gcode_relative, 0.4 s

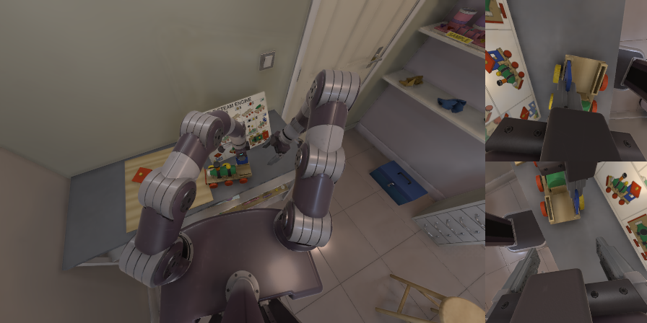R 426 -224 168, 2 49 -87, 100 -3 1, 94. L 465 -100 116, 1 -9 -100, -100 2 -1, 4. Base. Camera 10 -15 837, 51 -10 -85, -19 -98 0

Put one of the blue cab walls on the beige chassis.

T2 G91 G1 X1.1 Y-5.9 Z-1.1 A4.9 B-0.2 C0.0 S0.0
